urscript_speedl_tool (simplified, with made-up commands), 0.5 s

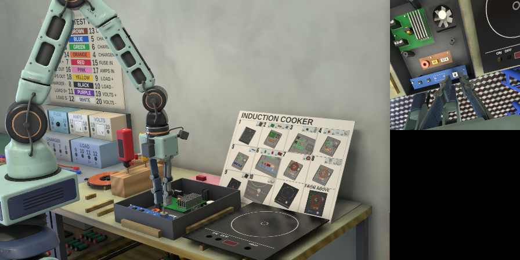R -124 510 1488, 0 100 0, 73 0 -68, 24. Base. Camera 613, -1 21 98, 100 7 0

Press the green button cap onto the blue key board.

speedl(in_tool([0.001, 0.000, -0.033, 0.00, 0.00, 0.00]), a=5)
rq_move(211)
set_base([0.000, 0.000, 0.000])
